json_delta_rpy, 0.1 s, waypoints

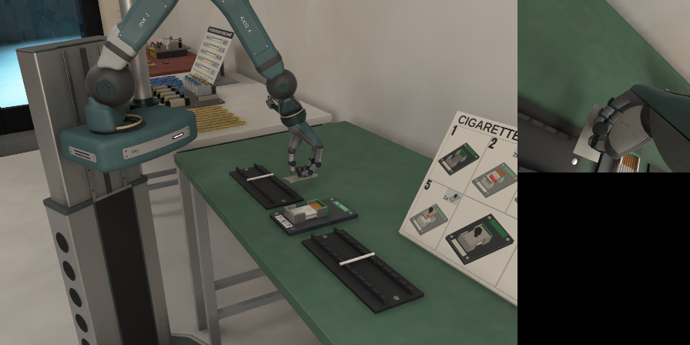R 380 313 83, -17 -29 -94, 60 73 -33, 13, tips 16 32 124, 24 62 125, 6 59 125. Base. Camera 1107 -672 590, -61 69 -38, 76 64 -6

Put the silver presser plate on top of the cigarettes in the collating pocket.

{"arm": {"position": {"x": 31.3, "y": -35.1, "z": -0.1}, "rotation": {"roll": -0.2, "pitch": -0.4, "yaw": -0.1}, "grip": 0.10, "thumb": {"thumb_x": 0.2, "thumb_y": 1.5, "thumb_z": -0.3}, "index": {"index_x": -0.3, "index_y": -1.2, "index_z": -0.7}, "middle": {"middle_x": -0.1, "middle_y": -1.0, "middle_z": -0.6}}}
